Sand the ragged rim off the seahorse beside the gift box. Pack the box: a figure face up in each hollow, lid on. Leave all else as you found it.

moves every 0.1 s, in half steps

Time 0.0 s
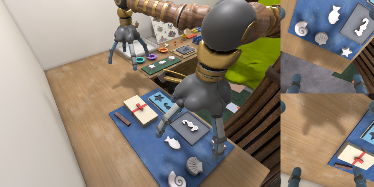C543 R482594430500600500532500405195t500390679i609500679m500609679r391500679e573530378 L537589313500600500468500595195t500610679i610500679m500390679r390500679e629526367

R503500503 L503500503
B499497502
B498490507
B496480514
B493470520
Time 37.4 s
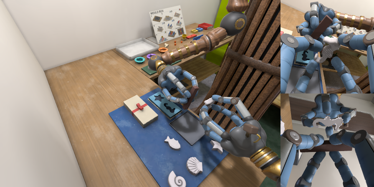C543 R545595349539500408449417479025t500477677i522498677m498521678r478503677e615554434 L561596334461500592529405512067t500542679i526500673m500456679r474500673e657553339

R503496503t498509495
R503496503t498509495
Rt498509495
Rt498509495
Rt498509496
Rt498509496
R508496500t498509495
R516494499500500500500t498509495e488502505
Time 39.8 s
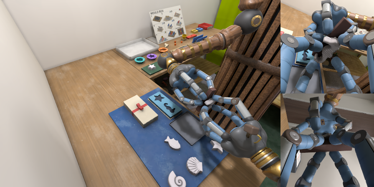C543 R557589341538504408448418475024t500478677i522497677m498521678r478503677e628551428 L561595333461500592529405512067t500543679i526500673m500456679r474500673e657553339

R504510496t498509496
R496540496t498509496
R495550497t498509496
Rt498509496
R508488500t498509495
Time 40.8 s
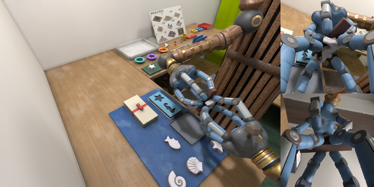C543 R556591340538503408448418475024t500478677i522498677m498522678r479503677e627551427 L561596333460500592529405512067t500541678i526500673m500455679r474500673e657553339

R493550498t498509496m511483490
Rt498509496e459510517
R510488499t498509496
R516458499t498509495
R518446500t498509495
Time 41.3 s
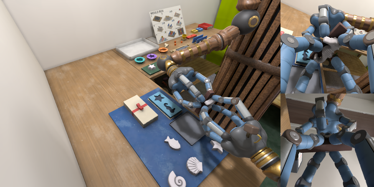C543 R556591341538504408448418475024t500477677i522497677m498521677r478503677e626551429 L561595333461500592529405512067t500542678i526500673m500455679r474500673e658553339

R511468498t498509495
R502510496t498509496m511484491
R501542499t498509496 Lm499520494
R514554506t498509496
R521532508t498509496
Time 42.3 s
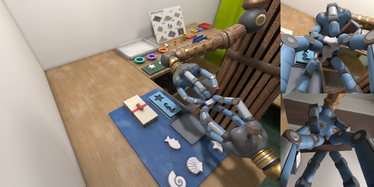C543 R560589342538504408448418475024t500477677i522497677m498521677r479503677e631550427 L561595333461500592529405512067t500543678i526500673m500456679r474500673e657553339

R495540497t498509495
R495550497t498509496
Rt498509496
R508488500t498509496
R514456501t498509496
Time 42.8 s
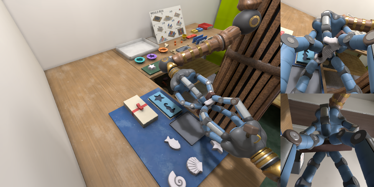C543 R559596342538503408448418476024t500477677i522497677m498521677r479503677e627551429 L561595333461500592529405513067t500542678i526500673m500455679r474500673e657553339

R517446498t498509495
Rt498509495
R502510496t498509495 Lt500486495m499519494
R495540497t498509496
R493552498t498509496
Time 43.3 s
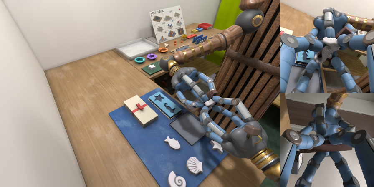C543 R559595342538503408448418476024t500477677i522497677m499521677r479503676e629551428 L561596333460500592529405512067t500541678i526500673m499454679r474500673e657553339

R499528499t498509496e459512517
R508486500t498509496e487504506 Lt500488496m501521493
R508468509t498509495r512488494
R499478523t498510495
R473494532t498510495
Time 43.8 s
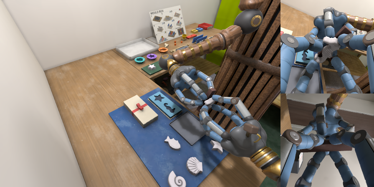C543 R559593344538503408448418475024t500477677i522497677m498521677r478503677e629551429 L561595334461500592529405512067t500542679i526500673m500455679r474500673e658553339

R442500531t498510495r513488493
R436502522t498510495
R455504513t498510495
R480502507t498510495
R498498504t498510495
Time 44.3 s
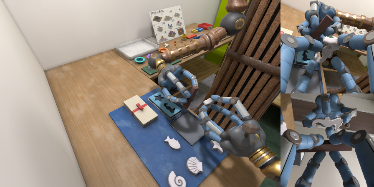C543 R545594348539503408448418475024t500477677i522497677m498521677r478503677e616555435 L560596334461500592529405512067t500542679i526500673m500455679r474500673e657553339

Rt498510495
Rt498510495
Rt498510495
Rt498510495
Rt498512494i484513491m511481489r516486491
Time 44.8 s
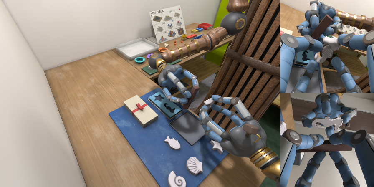C543 R546594348539503408448418476024t500477677i522497677m498521677r478503677e616554435 L561596334461500592529405512067t500542679i526500673m500455679r474500673e657553339

R510500502501504501500t498517490i478513486m511475484r522486486
R520504501506506500500t498517490i477514485m511474483r523486485
R530510497510508499500t498517490r523485486e526494487
R539514495514512501500t498517490i477515486
R536512487514512501500t498517491r523484486e539482463
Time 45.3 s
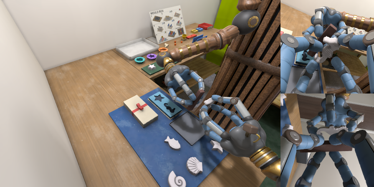C543 R551597348532510406446420473023t500478677i521497677m498521677r479503677e627552430 L561596334461500592529405512067t500542679i526500673m500455679r474500673e657553339

R525510477513510499500t498517491i477516486e521480454
R516508475t498517491r523483486e500488470
R508504479t498517490m512474483r523483485
R505502488t498517490i478517486m513474483
R503500495t498517490
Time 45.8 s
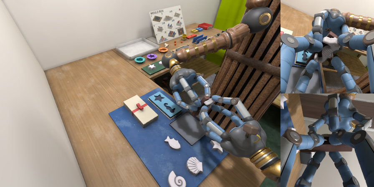C543 R555599341528515405444422471023t500478677i521497677m498521677r479503677e633548423 L561596333461500592529405512067t500542679i526500673m500455679r474500673e657553339

Rt498517490
Rt498517490
Rt498517490
Rt497517490
R506500500t497517490m514474484r524483485
R514502504t497517490
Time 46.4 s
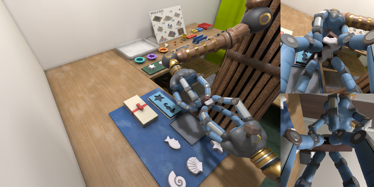C543 R555599341528515405444422471023t500478677i521497677m498521677r479503677e633548423 L561596333461500592529405512067t500542679i526500673m500455679r474500673e657553339

R524502508t497517490
R529502509501500501500t497517490
R525502507t497517489m515474483
R503498500t497518489
R478496490t497518490
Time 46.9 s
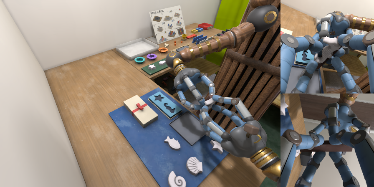C543 R559599342528515405445422471023t500478677i521497677m498521677r479503677e637546422 L561595333461499592529405512067t500542679i526500673m500455679r474500673e657553339

R464498487t497517490
R467500490t497517490
R496500501t497518489
R528498510t497518490
R545500514t497518489m516474483
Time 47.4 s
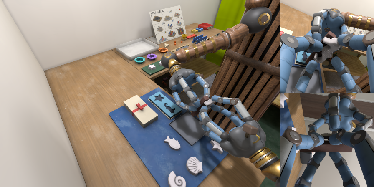C543 R555599341528516405445422471024t500478677i521498677m498521677r479503677e634547422 L561596333461500592529405512067t500542678i526500673m500455679r474500673e657553339

R542502511t497518489e511490485
R511502501t497518489e482492473
R476500492t497518489e454504482
R461500486t497518489
R464502489t497518489
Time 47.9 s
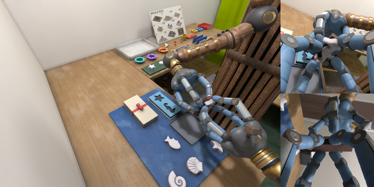C543 R556599341528515405445422471023t500478677i521497677m498521677r479503677e633546418 L561596333461499592529405512067t500541678i526500673m500455679r474500673e657553339

R496500501t497518489
R531498510t497518489
R546498513t497518489
R540502512t497518489
R510500502t497518489
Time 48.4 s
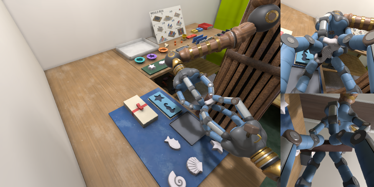C543 R560599343528516405445422471023t500478677i521497677m498521677r479503677e637545418 L561595333461499592529405512067t500542678i526500673m500455679r474500673e657553339

R478496490t497518489
R461498486t497518489
R465500491t497518489
R497500500t497518489
R531498510t497518489
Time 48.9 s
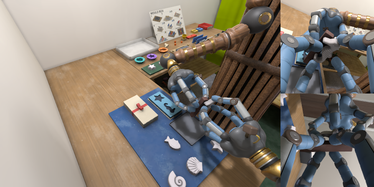C543 R553599341528516405445422471023t500478677i521497676m498521677r479503677e631546419 L560596333461500592529405512067t500541678i526500673m500455679r474500673e657553339

R545500514t497518489r524483484
R539502511t497518489
R508502500t497518489
R478500490t497518489
R461502489t497518489
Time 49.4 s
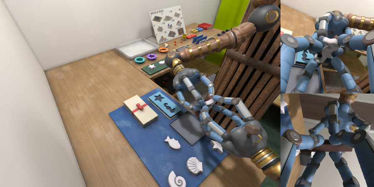C543 R558599342528515405445422471023t500478677i521497676m498521677r479503677e635545418 L561595333461499592529405512067t500541678i526500673m500455679r474500673e657553339

R465502491t497518489
R497500500t497518489
R531498510t497518489
R545498514t497518489
R539502511t497518489
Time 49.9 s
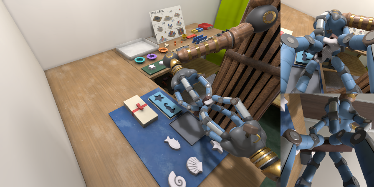C543 R558599342528516405445422471023t500478677i521498676m498521677r479503677e635545418 L561595333461500592529405512067t500541678i526500673m500455679r474500673e657553339

R508502500t497518489
R478498490t497518489 Lm500522492
R462502488t497518489m516475483e447520515
R464506489t497518489m516475484e446524527
R480504496t497518490e460518522
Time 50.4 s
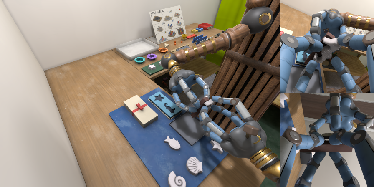C543 R553600340528515405445422471023t500478677i521497676m498521677r479503677e630548421 L561596333461500592529405512067t500541678i526500673m500455679r474500673e657553339

Rt497518490
Rt497518489
Rt497518489
Rt497518489
Rt497518489
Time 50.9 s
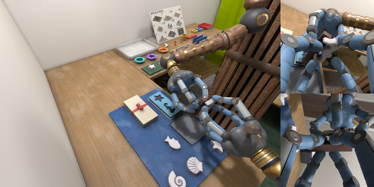C543 R552600340528516405445422471023t500478677i521497677m498521677r479503677e630548422 L561595333461500592529405512067t500541678i526500673m501455679r474500673e657553339

Rt497518489
Rt497518489
Rt497518489
R514500504500504500500t497518489
R532500509499508501500t497518489
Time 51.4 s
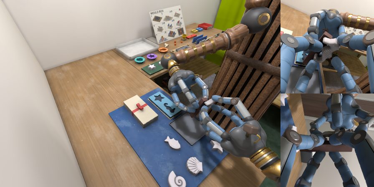C543 R554600341526515405444422472023t500478677i521498676m498521677r479503677e631548421 L561596333461500592529405512067t500541678i526500673m500455679r474500673e657553339

R545500514499508501500t497518489
R546502513t497518489
R525500507t497518489
R500496500t497518489
R485496495t497518489
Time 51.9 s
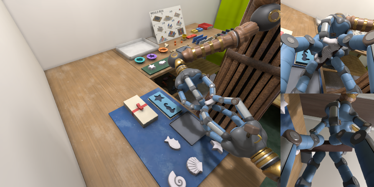C543 R559600342524515404444421474023t500478677i521497676m498521677r479503677e639545419 L561595333461499592529405512067t500541678i526500673m500455679r474500673e657553339

R481496493t497518489
R490498498t497518489
R511500503t497518489
R522502507t497518489
R525502507t497518489
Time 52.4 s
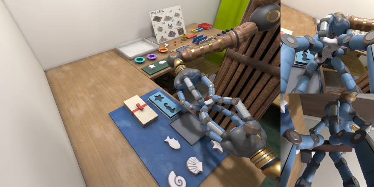C543 R560600343524515404444421474023t500478677i521497676m498521677r479503677e639545419 L561595333461500592529405512067t500541678i526500673m500455679r474500673e657553339

R514502504t497518489
R496502498t497518489
R482500495t497518489
R479498495t497518489
Rt497518489
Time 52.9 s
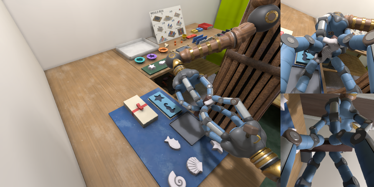C543 R557600342524515404444421474023t500478677i521497676m498521677r479503677e637545419 L561596333461500592529405512067t500541678i526500673m500455679r474500673e657553339

R511502503t497518489
R522502507t497518489
R525502507t497518489
R514500504t497518489
R496498498t497518489
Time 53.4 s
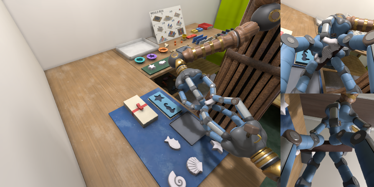C543 R560600343524515404444422474023t500478677i521497676m498521677r479503677e640544419 L561595333461499592529405512067t500541678i526500673m500455679r474500673e657553339

R483496493t497518489
R479496495t497518489
R490498498t497518489
R511500503t497518489
R522502507t497518489
